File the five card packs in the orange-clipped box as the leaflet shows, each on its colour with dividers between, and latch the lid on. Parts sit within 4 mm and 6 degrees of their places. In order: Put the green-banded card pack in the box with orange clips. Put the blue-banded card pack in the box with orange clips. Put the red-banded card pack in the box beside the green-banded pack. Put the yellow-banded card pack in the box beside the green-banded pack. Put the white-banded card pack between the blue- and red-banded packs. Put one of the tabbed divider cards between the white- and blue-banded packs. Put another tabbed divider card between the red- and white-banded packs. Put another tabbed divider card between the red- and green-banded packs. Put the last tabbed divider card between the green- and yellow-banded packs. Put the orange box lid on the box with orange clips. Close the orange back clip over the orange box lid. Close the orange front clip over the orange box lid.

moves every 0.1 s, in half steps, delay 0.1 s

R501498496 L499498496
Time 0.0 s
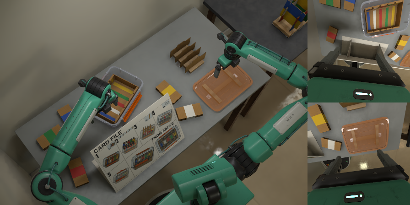C565 R594877470500600500576500565110e669823415 L459855403499600500576501565110e421813319

R501494496 L499496497
R501488496e497490503 L501488498e501492504
R499478496e497480503 L501478496e501482504
R499468496e497470503 L501470496e501472503
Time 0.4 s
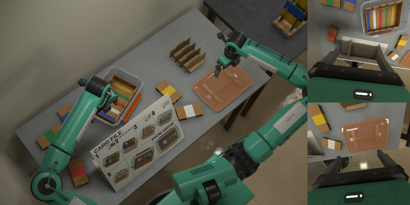C565 R594876470500600500576500565110e669822415 L459854403499600500576501565110e421812319

R501460496e497466503 L499462496e501466503
R501450498e497458503 L499452497e503458503
R501446498e497456503 L499446497e503456503
R499452496e497458503 L499452496e503460503
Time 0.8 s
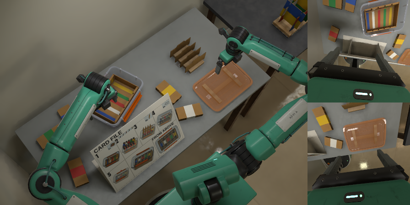C565 R594865470500600500576500565110e669812415 L459844403499600500576501565110e421802319

R499460496e499462504 L501460496e501464503
R501458496e499460504 L501458496e501462504
R501456496e499458504 L499456497e501458504
R501452496e497454503 L499454497e501456503
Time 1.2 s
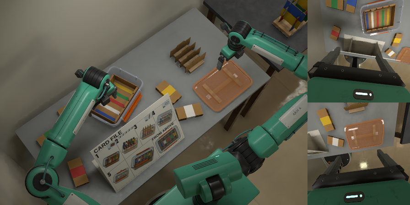C565 R594858470500600500576500565110e669806415 L459836403499600500576501565110e421796319

R499454496e497456503 L499456496e501458503
R499456497e497458503 L499458496e501460503
R501458498e497460503 L499460496e501462503
R501460496e499462504 L501460498e501464504
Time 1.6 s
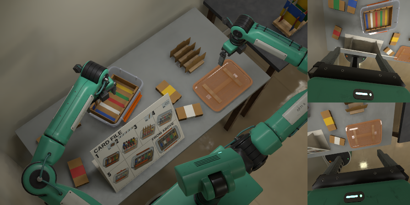C565 R594848470500600500576500565110e669794415 L459826403499600500576501565110e421784319

R501456496e499460504 L501456496e501460504
R499454496e497456503 L499454496e501458503
R499456496e497458503 L499456496e501460503
R499456496e497460503 L499458496e501462504
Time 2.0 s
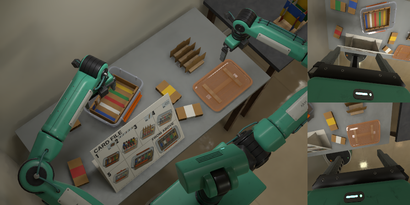C565 R594840470500600500576500565110e669788415 L459818403499600500576501565110e421778319

R501456496e499460504 L499456497e501460504
R501454496e497456503 L499454497e501458504
R501452496e497454503 L501452496e503456503
R501456496e497458503 L501458496e501460503
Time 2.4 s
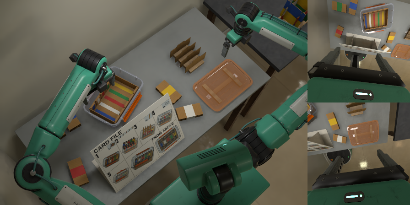C565 R594831470500600500576500565110e669779415 L459809403499600500576501565110e421769319

R501456496e497460503 L499458496e501460504
R499456496e497458503 L499456496e501460504
R499456496e497458503 L499456496e501460503
R499460496e499462504 L499462496e501462504
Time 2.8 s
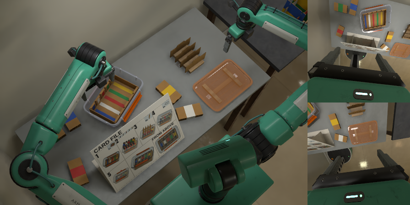C565 R594822470500600500576500565110e669770415 L459800403499600500576501565110e421760319

R501468496e498464506 L499470496e499464504
R501480496e499476504 L501480498e499476504
hold
hold
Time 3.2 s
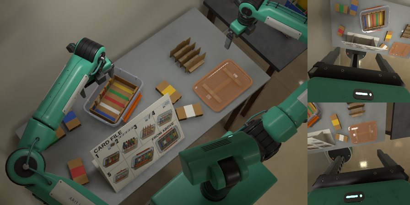C565 R594816470499600500576500565110e669762415 L459795403499600500576501565110e421752319

hold
L499496496
hold
L498496495
L487496500
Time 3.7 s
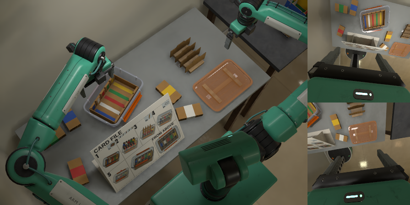C565 R594816471500600500576500565110e669762415 L459795403499600500576501565110e421752319

L473494505
L465494509
L465494509
L478496503
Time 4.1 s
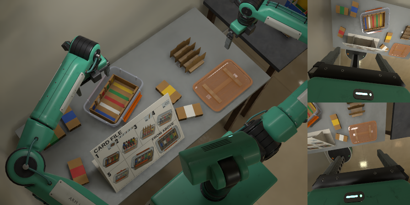C565 R594816470500600500576500565110e669762415 L454794405499600500576501565110e421753319

hold
hold
hold
hold
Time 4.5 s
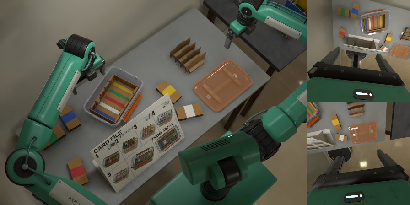C565 R594816470500600500576500565110e669762415 L451794406499600500576501565110e420753319

hold
L499498496
L498496493
hold
hold
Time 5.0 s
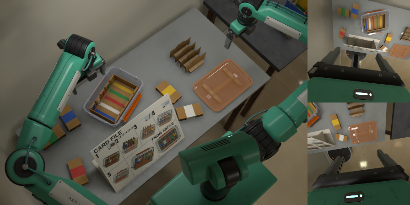C565 R594816471500600500576500565110e669762415 L451793406499600500576501565110e420753319

hold
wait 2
R499500496500502500500
R500508494499504504500
R498518493496506505500e506530506
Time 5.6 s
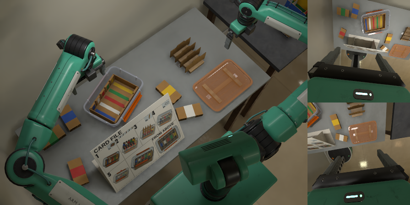C565 R594817470499600500577501564110e669763415 L451793406499600500576501565110e420753319

R496528492495508507500e505540510
R493536491493512508500e504550514
R487544489490514511500e503562516
R477550488489514513500e502574518
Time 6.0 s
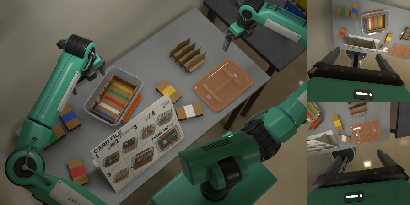C565 R592824470493600495581508558110e671772416 L451793406499600500576501565110e420753319

R464556483487512512500e493582525
R450560478485512512500e484590533
R435562475485512512500e477602536
R417560471485510512500e462606542
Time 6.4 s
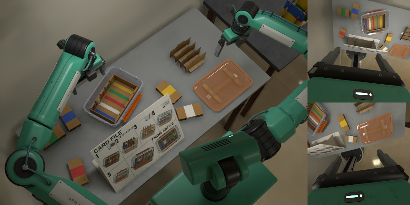C565 R585835467485598487584520550110e670784420 L451793405499600500576501565110e420753319

R403558463483506511500e448598545
R388548458484504509500e433586551
R374540449485502507500e420582552
R366530442487498506500e407572554
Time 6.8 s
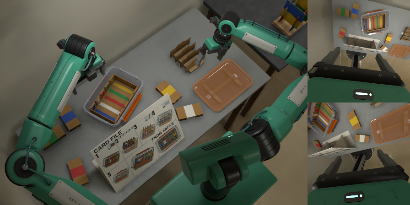C565 R565848460477594476585532543110e659804429 L451793406499600500576501565110e420753319

R362520434490494503500e393554555
R362510428494492500500e383536556
R364500422496490499500e375522553
R372494418499488496500e371510547
